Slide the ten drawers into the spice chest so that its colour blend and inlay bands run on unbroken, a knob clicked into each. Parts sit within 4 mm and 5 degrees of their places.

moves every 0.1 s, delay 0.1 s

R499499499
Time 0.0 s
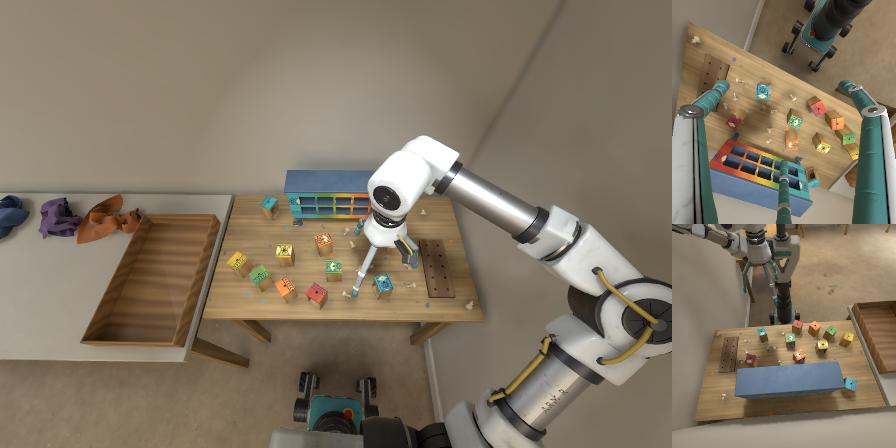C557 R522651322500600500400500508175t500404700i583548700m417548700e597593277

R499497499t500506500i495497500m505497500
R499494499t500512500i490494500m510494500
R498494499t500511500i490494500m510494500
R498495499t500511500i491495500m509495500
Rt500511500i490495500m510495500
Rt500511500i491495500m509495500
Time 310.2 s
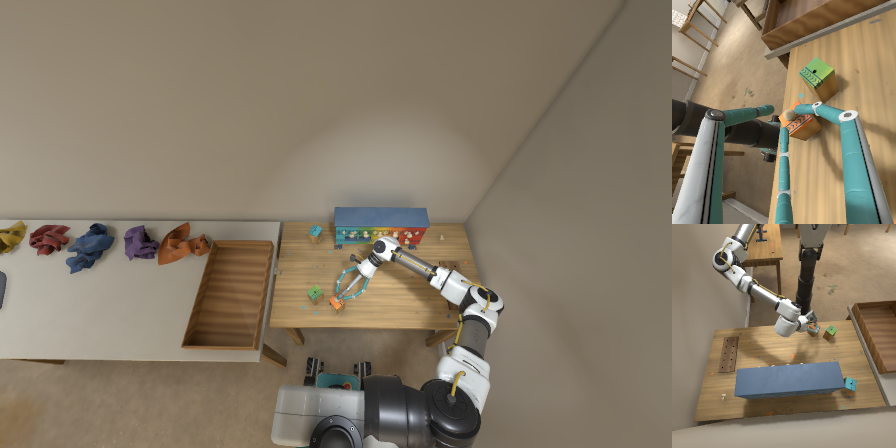C557 R502773341440567457528568567036t500476699i521513699m479513699e603698307

R488485492539468485500
R487493492537465483500
R487499492534463481500e476484526
R487505492529464480500
R488508493524468480500
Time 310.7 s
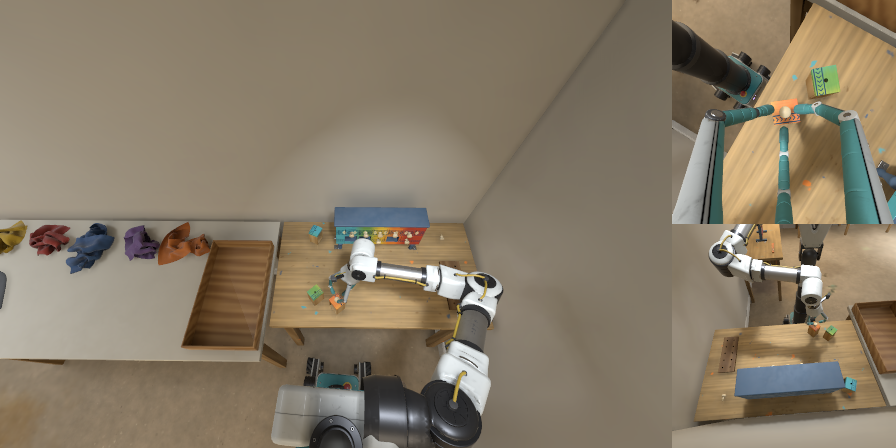C557 R499771340476595482494517598035t500476699i521512699m479512700e600688314

R491508494518474483500
R494506496512481487500
R496503497507488492500
R498502498
hold
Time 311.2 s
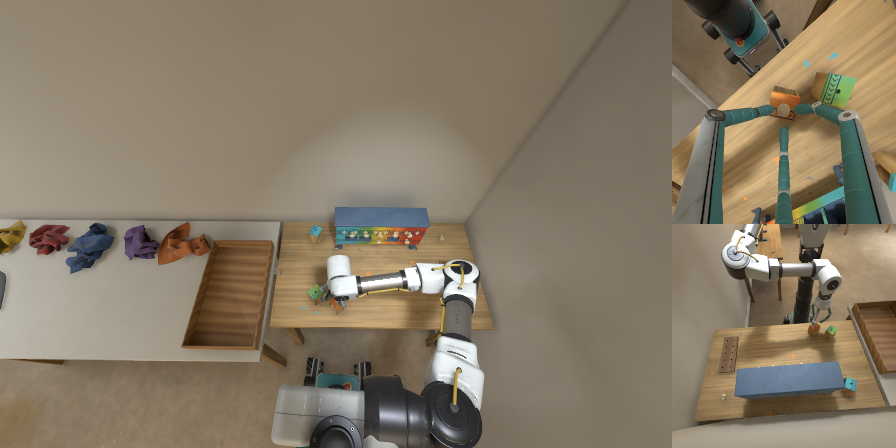C557 R499774339499600499464500593035t500476699i521512699m479512700e588686323

hold
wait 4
Rt500505500i495497500m505497500
Rt500511500i490494500m510494500
R499500499t500512500i490494500m511494500
Rt500504499i495497498m506497498
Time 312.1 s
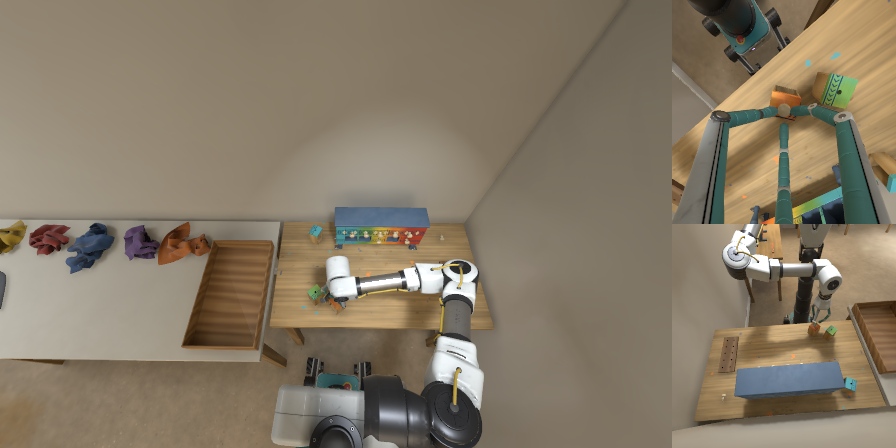C557 R499775339500600500463500593018t500485699i514508700m487508700e587686323

Rt500517493i478488490m522487490
Rt500501500i499500500m501499500
Rt500512496i485491494m515491494
Rt500506498i492496497m509495497
Rt500497502i503502502m498502502
Rt500499501i499500501m501500500
Rt500498502i502502502m497502502
Rt500504499i494497498m506497498
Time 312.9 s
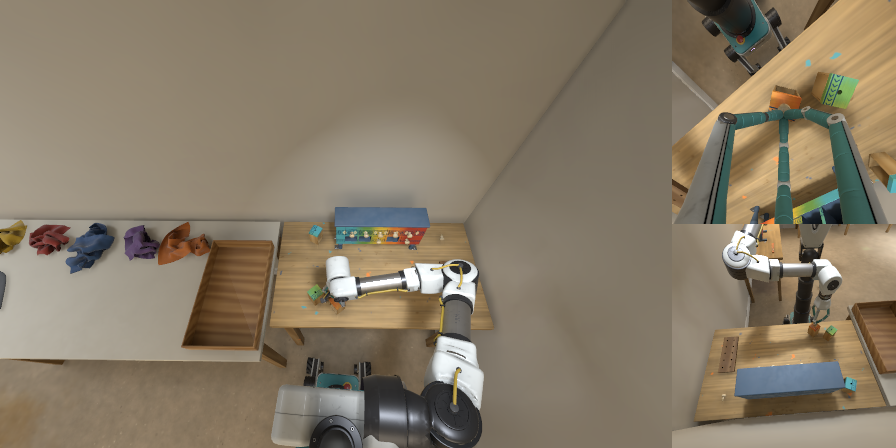C557 R499775339500600500463500593001t500492699i506503699m494503699e587686323

Rt500499501i502501501m498501501
R498500499i502501501
R498501499
R498502498m499501500
R499502498
R499503498
R499504499
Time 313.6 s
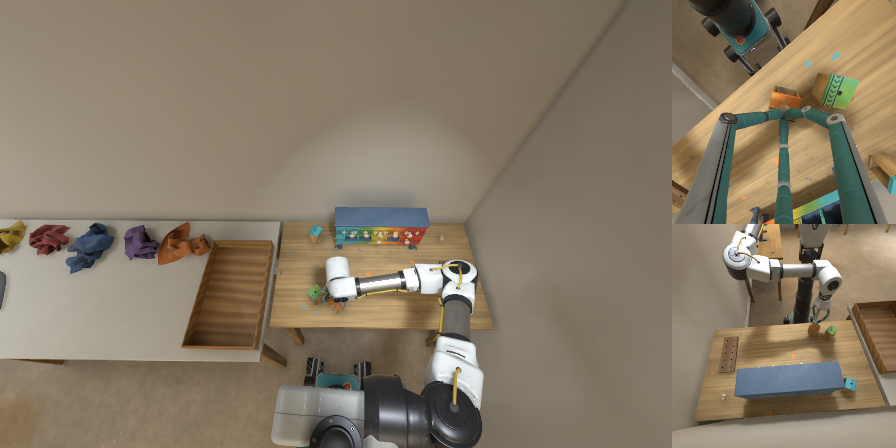C557 R499776339500600500463500593005t500491700i507504699m492504699e587687323

R499506499
R499507499
R499508499
R499508499
R499510499
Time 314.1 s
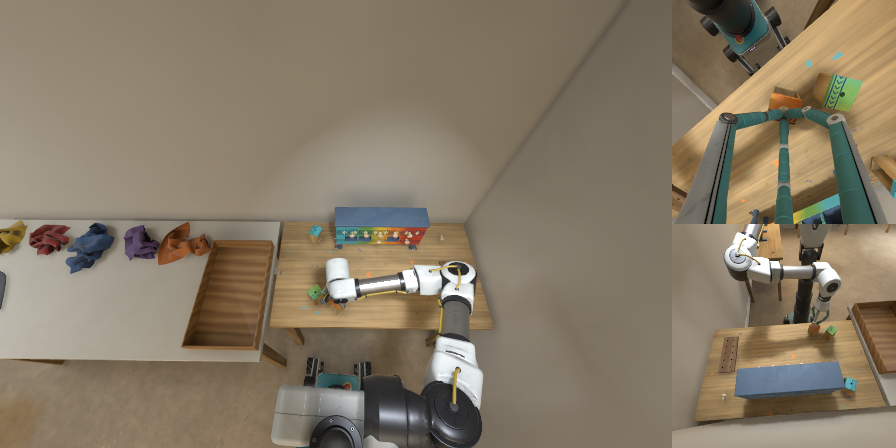C557 R498778339500600500463500593005t500491700i508504699m492504699e587688323

R499512499t500501500
R500513499i500501501
Rt500502499i499500500
R500513499t500507497i492496497m508496497
Rt500507498
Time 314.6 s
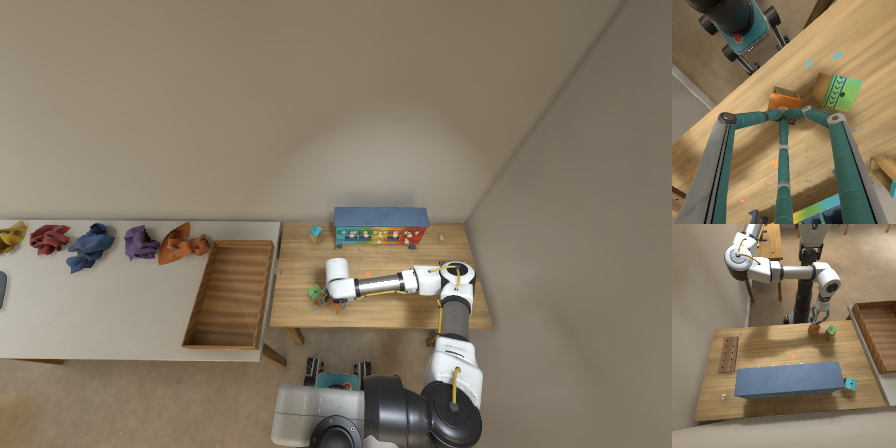C556 R498779340500600500463500593006t500490699i508504699m492504698e586689324

hold
R500512498
hold
R500510498
R500502498t500502499i497499499m503499499
R500493498t500493500i506504501m494504501e504493501
R499491498t500487501i512508502m488507502
R499491498t500487502i513508502m488507502
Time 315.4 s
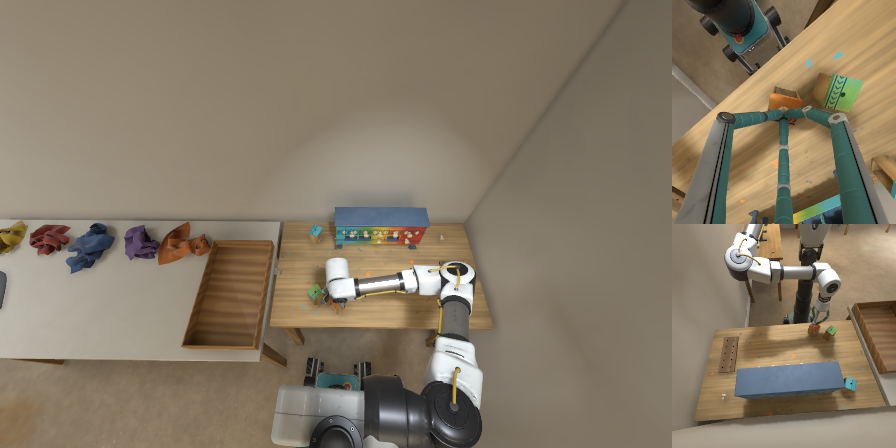C556 R498778339500600500463500593007t500489698i508504698m491505698e586688323

Rt500493501
Rt500498500
R499498499500499500500
hold
R499500499
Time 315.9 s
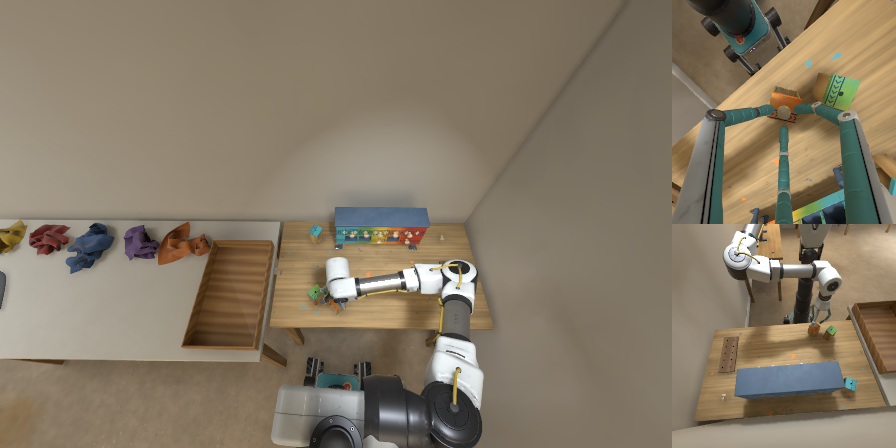C557 R499776339500600500463500593035t500476700i521512700m480511700e587687323

R499502499
R499506499
R499509499
R499511499
R499511499
